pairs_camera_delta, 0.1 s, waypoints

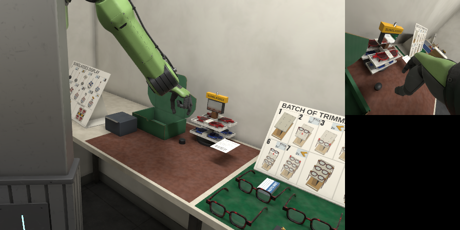R 39 -15 1257, -1 95 32, 95 10 -28, 31, tips 15 15 125, 15 79 126, 6 44 74, -10 40 66. Base. Camera 578, 7 -94 -34

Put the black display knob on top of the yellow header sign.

position x=-2 y=+29 z=+11 rotation rx=-0.1 ry=+0.1 rz=-0.4 grip=-1 thumb thumb_x=+0 thumb_y=+0 thumb_z=+0 index index_x=+0 index_y=+0 index_z=+0 middle middle_x=+0 middle_y=+0 middle_z=+0 ring ring_x=+0 ring_y=+0 ring_z=-1 | base forward=+0 left=+0 turn_left=+0.1
